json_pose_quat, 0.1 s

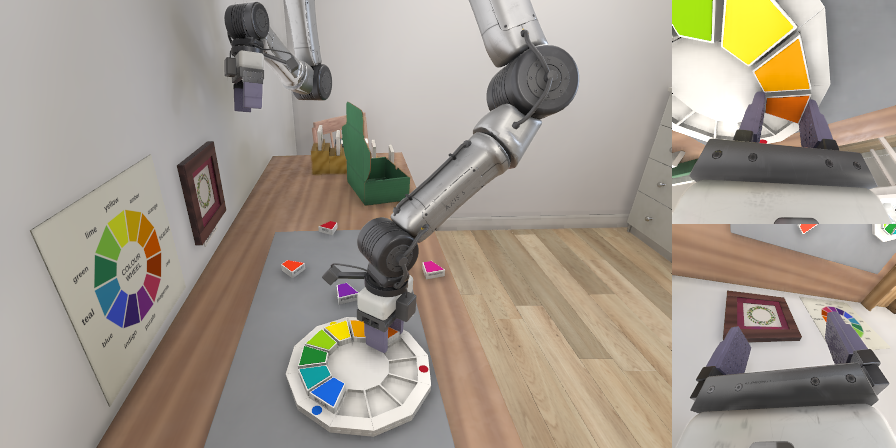R 260 -88 368, 22 19 -96, 15 96 22, 94. L 257 385 39, 0 0 -100, -95 -31 0, 43. Base. Camera 603 768 514, -49 -74 -45, -82 57 -4
{"right": {"position": [0.260, -0.088, 0.368], "rotation": [0.105, 0.088, 0.985, 0.103], "gripper": 0.094}, "left": {"position": [0.257, 0.385, 0.039], "rotation": [0.002, 0.809, -0.588, 0.001], "gripper": 0.043}, "base": [0.000, 0.000, 0.000]}

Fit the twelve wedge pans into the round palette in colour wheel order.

{"left": {"position": [0.256, 0.385, 0.038], "rotation": [0.001, 0.809, -0.588, 0.002], "gripper": 0.058}}
